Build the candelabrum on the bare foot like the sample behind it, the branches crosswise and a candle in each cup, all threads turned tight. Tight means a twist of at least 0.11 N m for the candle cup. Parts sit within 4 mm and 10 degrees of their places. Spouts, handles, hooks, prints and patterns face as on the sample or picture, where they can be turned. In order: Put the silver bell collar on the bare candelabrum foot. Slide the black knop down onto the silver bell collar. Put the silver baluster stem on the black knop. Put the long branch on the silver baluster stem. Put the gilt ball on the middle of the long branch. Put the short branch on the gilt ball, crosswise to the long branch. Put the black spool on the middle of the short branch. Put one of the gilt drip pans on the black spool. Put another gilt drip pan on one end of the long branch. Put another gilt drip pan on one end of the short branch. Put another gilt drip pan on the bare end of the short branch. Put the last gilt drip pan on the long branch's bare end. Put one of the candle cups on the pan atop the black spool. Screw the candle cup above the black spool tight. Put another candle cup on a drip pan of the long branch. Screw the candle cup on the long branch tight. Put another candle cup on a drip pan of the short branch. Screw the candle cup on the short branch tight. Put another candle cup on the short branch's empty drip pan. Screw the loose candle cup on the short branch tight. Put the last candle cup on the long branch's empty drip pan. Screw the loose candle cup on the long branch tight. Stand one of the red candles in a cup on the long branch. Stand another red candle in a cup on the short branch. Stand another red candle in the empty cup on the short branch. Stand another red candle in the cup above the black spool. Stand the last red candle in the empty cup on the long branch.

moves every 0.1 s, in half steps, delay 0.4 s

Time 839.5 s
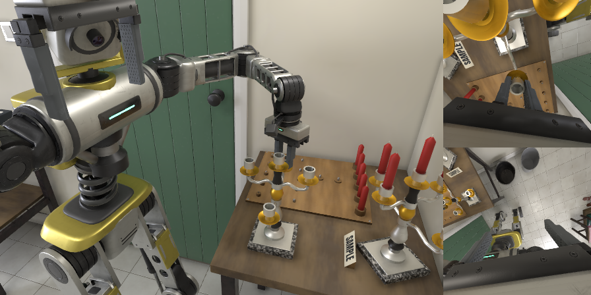C530 R464533338501600500455500411110e404506309 L538621434500600500442500581026e515567503

L500502500500612500500
L500502500500614500500
L500502500500604500510
L500500500500550500508
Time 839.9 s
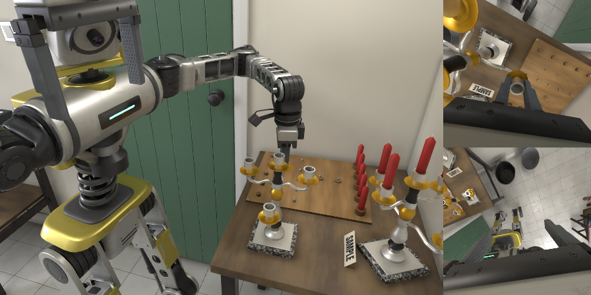C530 R464533338501600500455500411110e404506309 L538621434500600500521500598026e515567503

L500500500500490500500
L500500500500436500500
L500500500500402500500e499494503
L500500500500388500500
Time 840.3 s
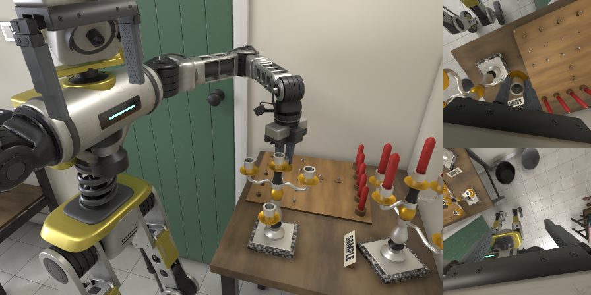C530 R464533338501600500455500411110e404506309 L538621434500600500582500557026e515567503

L500498500500384500500
L500500500500384500500
L500500500500386500500
L500500500500386500500
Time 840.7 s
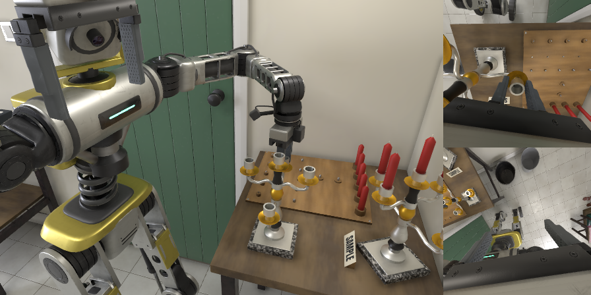C530 R464533338501600500455500411110e404506309 L538621434500600500544500590034e515567503

L500500500500386500500
L499500498500384500500e502494499
L499500498500384500500
L502500499500386500500
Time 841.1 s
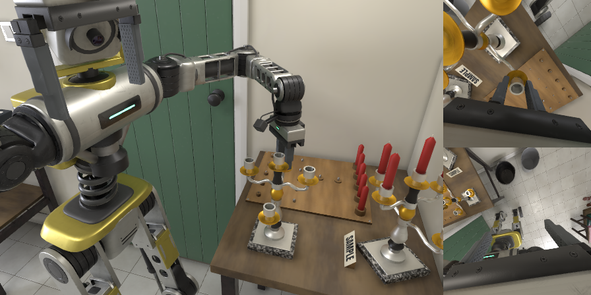C530 R464533338501600500455500411110e404506309 L538621434500600500461500592034e515567503

L500500500500386500500
L500500500500386500500
L500500500500386500500
L501500502500384500500
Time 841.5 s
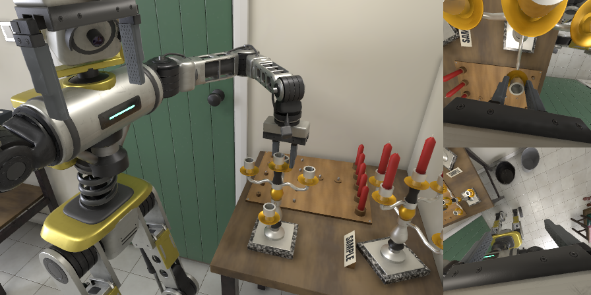C530 R464533338501600500454500411110e404506309 L538621434500600500405500531034e515567502

L500500500500384500500e500496500
L500500500500386500500
L502500499500386500500
L501500502500386500500
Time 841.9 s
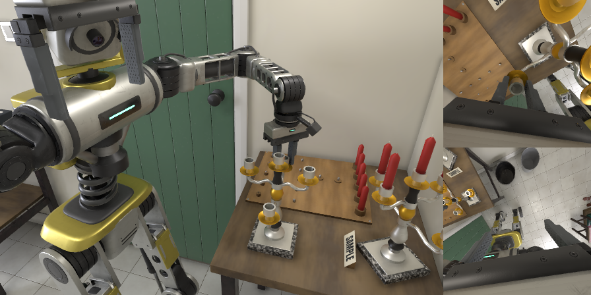C530 R464533338501600500455500411110e404506309 L538621434500600500413500450034e515567502

L500500500502386499500
L500500500502384499500
L500500500500384500500e499496503
L500500500500386500500
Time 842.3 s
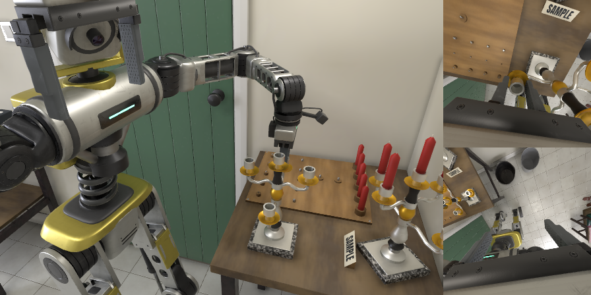C530 R464533338501600500455500411110e404506309 L538621434500600500481500402034e515567503

L500500500500390500500
L500500500500412500500
L501500502500438500500
L500500500500466500500
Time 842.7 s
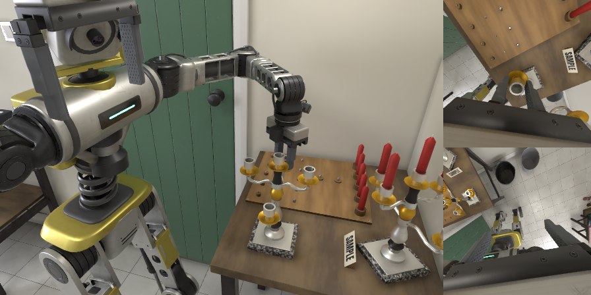C530 R464533338501600500454500411110e404506309 L538621434500600500561500421034e515568503

hold
hold
hold
L500502500500548500487
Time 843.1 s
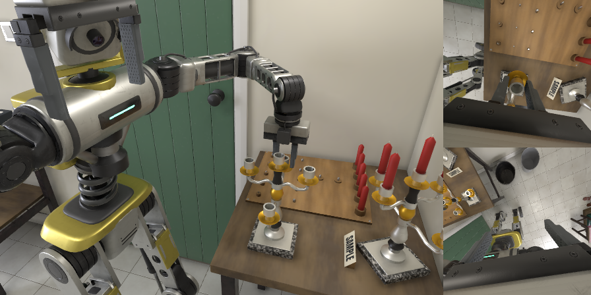C530 R464533338501600500455500411110e404506309 L538621434500600500594500467034e515568503

L500504500500594500500
L500504500500610500500e500496500
L500506500500612500500
L500506500500614500500
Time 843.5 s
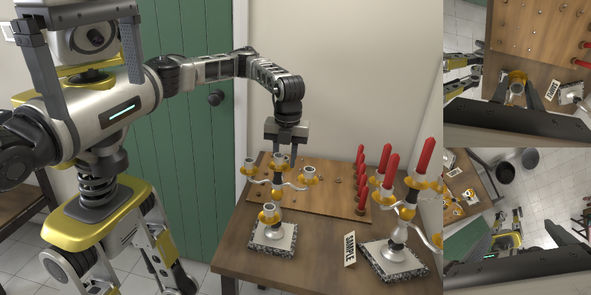C530 R464533338501600500455500411110e404506309 L538621434500600500594500466034e515568502

L500506500500614500494
L500506500501612502500
L500506500501612502500
L500506500500612500500e499494503
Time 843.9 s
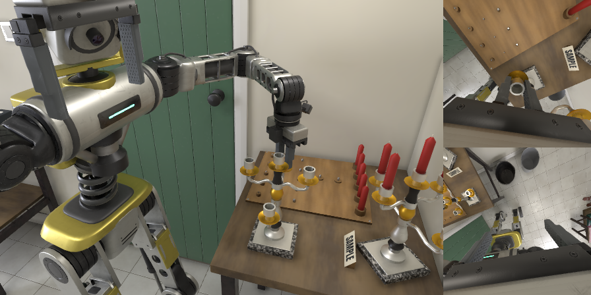C530 R463533338501600500455500411110e404506309 L538621434500600500529500404026e515568503

L500506500500614500500
L499506498500614500500
L499506498500612500500
L499506498500612500500
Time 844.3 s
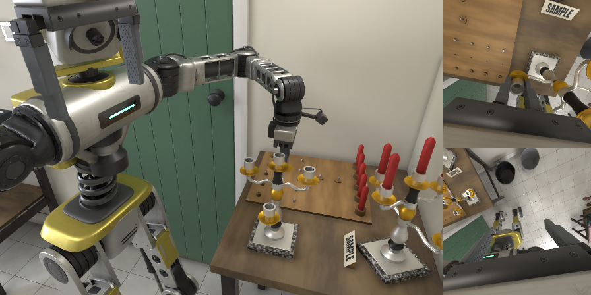C530 R464533338501600500454500411110e404506309 L538621434500600500458500409026e515568502

L500506500500614500500
L500506500500614500500
L498506501500614500500e500494500
L498506501500612500500
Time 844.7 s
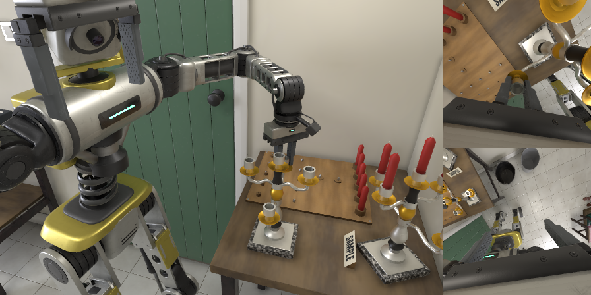C530 R464533338501600500455500411110e404506309 L538621434500600500402500480026e515567503

L498506501500612500500
L498506501500614500500
L498506501500614500500
L498504501500612500500
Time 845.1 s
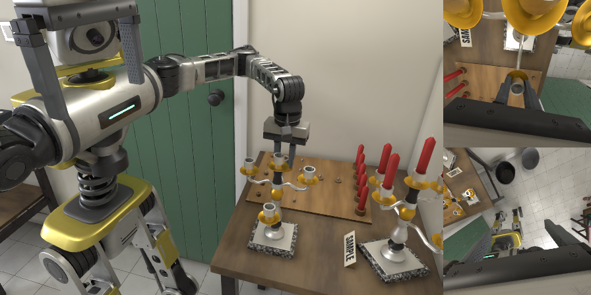C530 R464533338501600500455500411110e404506309 L538622434500600500414500551026e515567503

L500504500500614500500
L501504502500614500500
L503504501500614500500e502492499
L500504500500614500500
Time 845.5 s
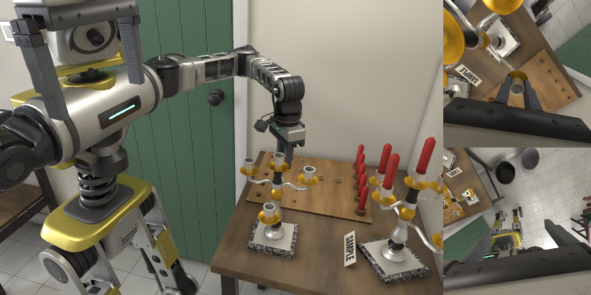C530 R464533338501600500455500411110e404506309 L538622434500600500479500598026e515567503

L500504500500608500500
L500504500500570500500
hold
hold
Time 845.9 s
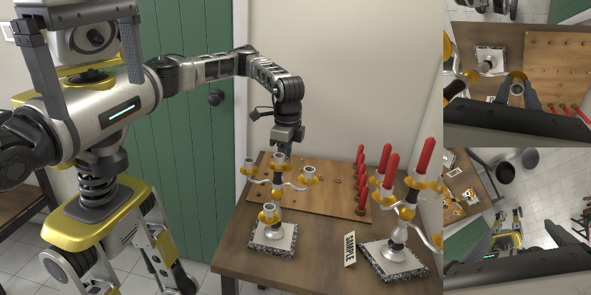C530 R464533338501600500454500411110e404506309 L538622434500600500558500581026e515567503

hold
L500498500500486500510
L500494500500466500508
L500494500500434500500
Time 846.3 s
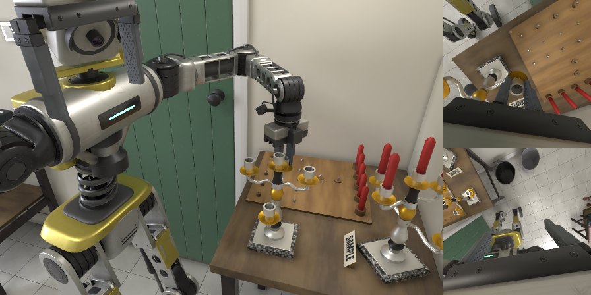C530 R464533338501600500455500411110e404506309 L538622434500600500586500551026e515566503

L500496500500408500500
L500500500500396500500
L500500500500394500500
L500500500500392500500e500498500
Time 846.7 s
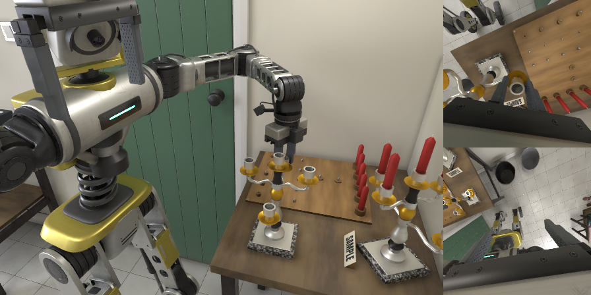C530 R464533338501600500455500411110e404507309 L538621434500600500576500565034e515566503

L500500500500392500500
L500500500500392500500
L500500500500398500500
L500500500500418500500
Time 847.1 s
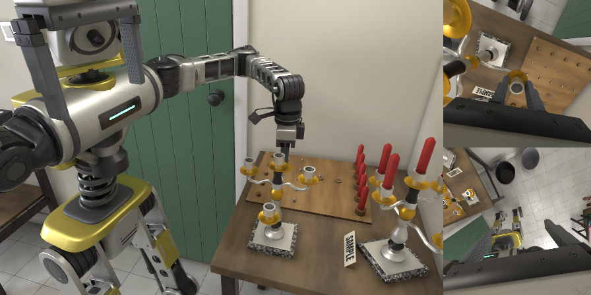C530 R464533338501600500455500411110e404506309 L538621434500600500499500600034e515567503

L500500500500442500500
L500500500500468500500
hold
hold
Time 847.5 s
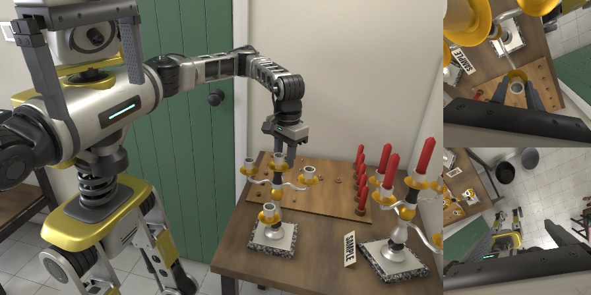C530 R464533338501600500455500411110e404506309 L538621434500600500438500579034e515567503

L500502500500544500487e502490499
L500504500500586500500
L500504500500602500500
L500506500500602500500
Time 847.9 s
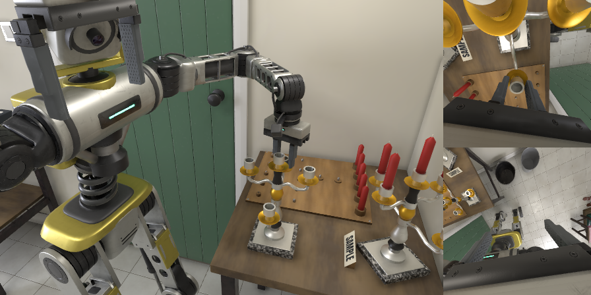C530 R464533338501600500455500411110e404506309 L538621434500600500423500564034e515567503

L500504500500604500493
L500504500500604500500
L500502500500604500500
L498502501500604500500
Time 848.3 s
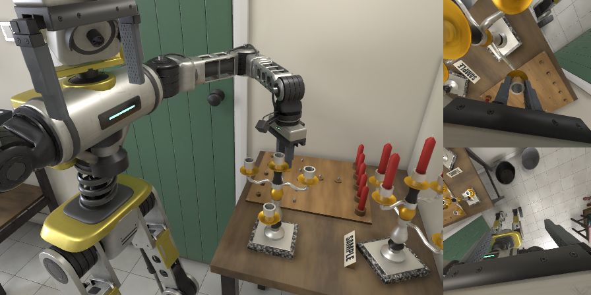C530 R464533338501600500454500411110e404506309 L538621434500600500472500596027e515566503

L500502500500604500500
L500500500500598500500e502494496
L500500500500562500500
L500500500500524500500
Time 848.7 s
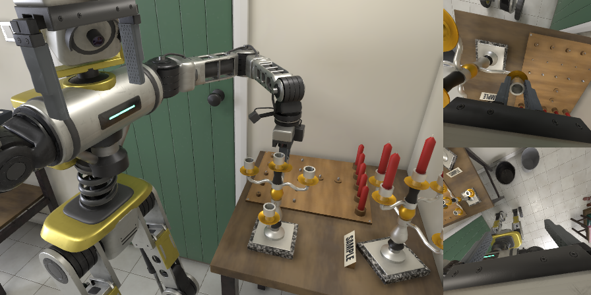C530 R464533338501600500455500411110e404506309 L538622434500600500545500589026e515567503

hold
hold
L500500500500500500514
hold
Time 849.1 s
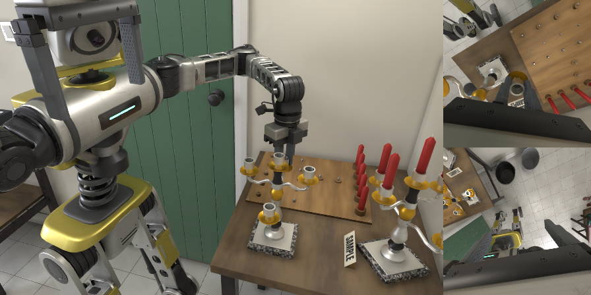C530 R464533338501600500454500411110e404507309 L538622434500600500585500552026e515566503

hold
hold
L500496500
L500480500
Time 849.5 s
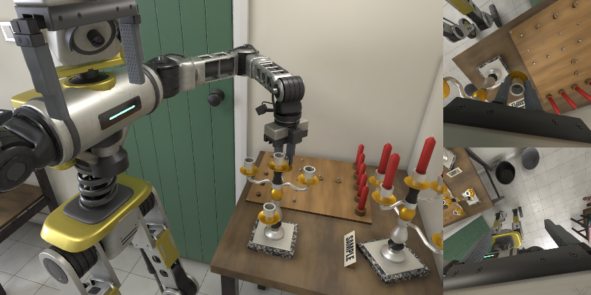C530 R464533338501600500455500411110e404506309 L538622434500600500586500551040e515566503

L503462501500496500500
L511450503501476502500
L522446505505454504500
L542458507506438506500
L559476508506430506500
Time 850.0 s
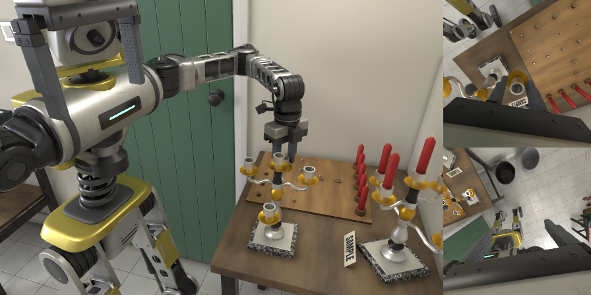C530 R464533338501600500455500411110e404506309 L538620434500600500586500551040e515566503

L567492510504426507500
L567500510503424505500
L565508510501422506500
L563512506501422506500e516500476
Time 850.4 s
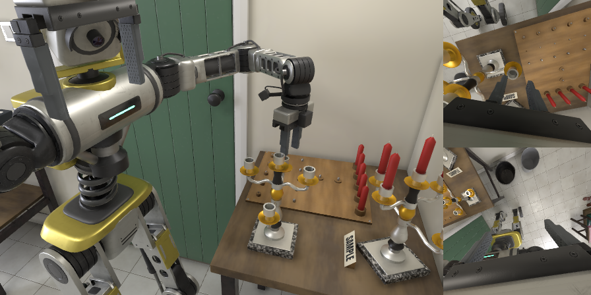C530 R464533338501600500455500411110e404506309 L545609435497600502562500579040e518563499

L563516506500424507500e516498473
L561516504500424507500
L560518503500424507500
L559520501497424507497
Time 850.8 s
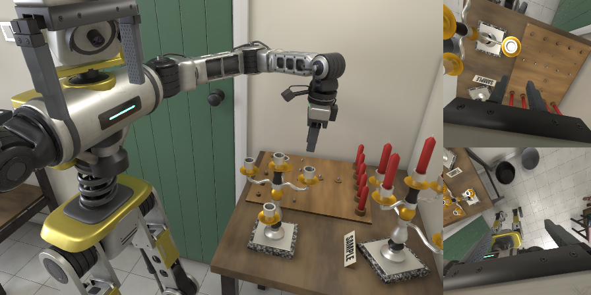C530 R464533338501600500455500411110e404506309 L557609437491600501516500599040e521564495

L561522500496422505500
L563522499495422503500
L564524498495424503500
L563528496492424502500
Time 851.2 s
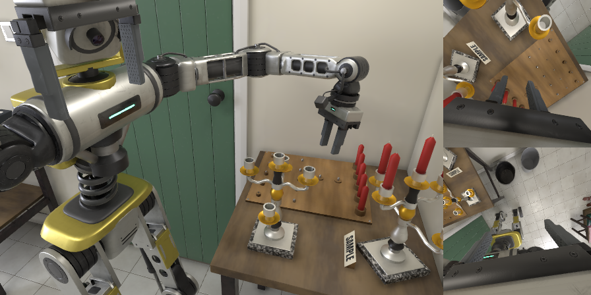C530 R464533338501600500455500411110e404506309 L570612438486599494460499592040e524564489

L563532492492424502500
L561538488494424501497
L551544480493428500500
L536548475493434497500
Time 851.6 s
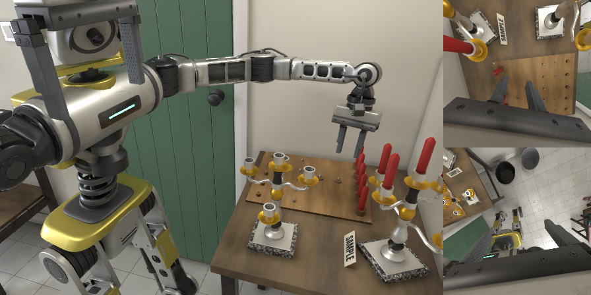C530 R464533338501600500455500411110e404506309 L584617438488598483416499555037e527566482

L516540473496446498500
L499532475496460498500
L491522482496474498500
L491514489497484499500
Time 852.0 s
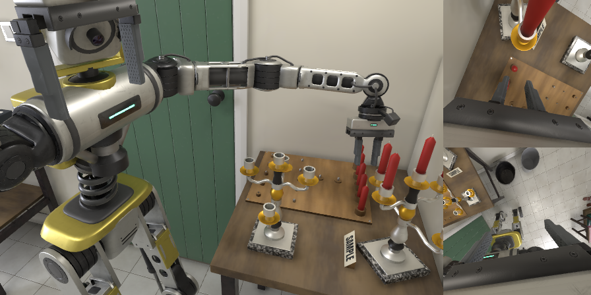C530 R464533338501600500455500411110e404506309 L596626435499597474400499502034e529570474

L496506493498492501500
L498502497
L499500498500500500500
hold
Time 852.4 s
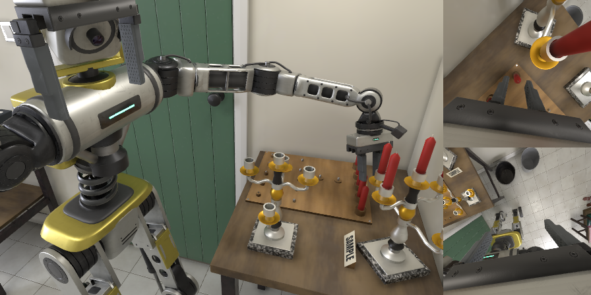C530 R464533338501600500455500411110e404506309 L597633430509596472404500471034e528574477

hold
L500516500
L502534499
L502550499
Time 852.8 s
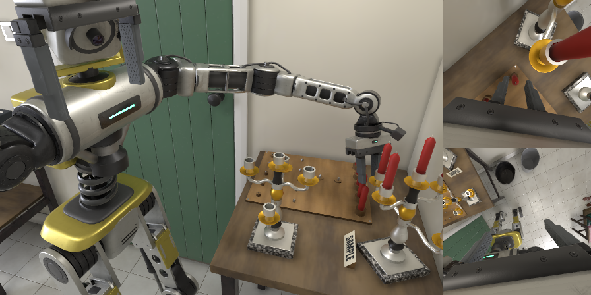C530 R464533338501600500455500411110e404506309 L597634429509595472406500467034e528574478

L502558499
L500556500
L500548500
L500534500
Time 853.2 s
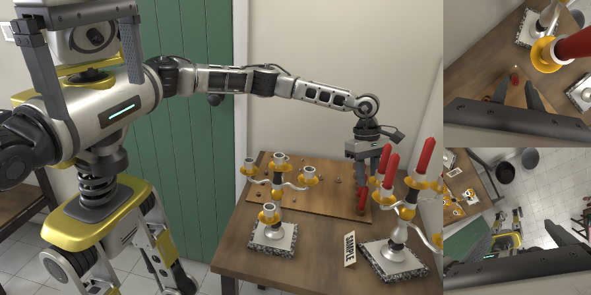C530 R464533338501600500455500411110e404506309 L597637429509595472406500467034e528576477

L499522498
L500512500
hold
hold
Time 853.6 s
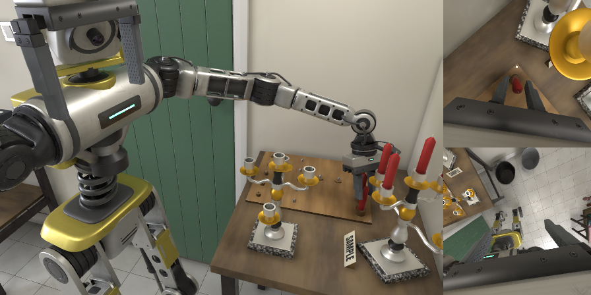C530 R464533338501600500455500411110e404506309 L597649429509595472406500467034e527581473

L500498500502500499478
hold
hold
hold
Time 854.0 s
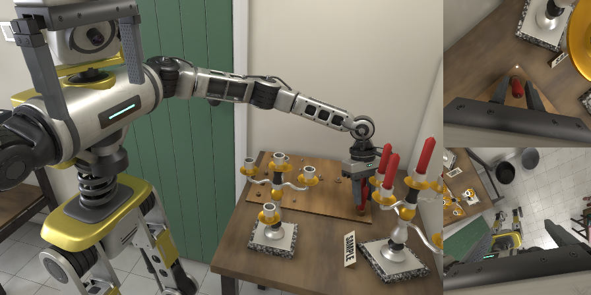C530 R464533338501600500455500411110e404506309 L597652429509595472406500467034e527582472

hold
L500500500500500500494
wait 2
L500482500
L501460502
L504442507
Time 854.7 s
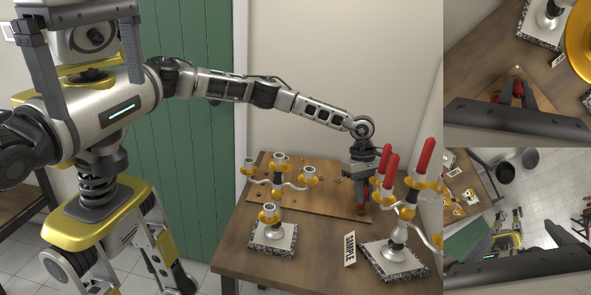C530 R464533338501600500455500411110e404506309 L597652429510596472406500467017e527582473

L505430511
L501410516
L491392512e499448533
L477386500
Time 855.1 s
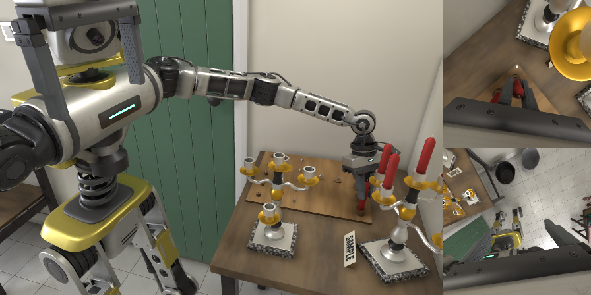C530 R464533338501600500455500411110e404506309 L597644430510596472406500467017e528579475

L460388489
L445396475
L434406465
L423418456
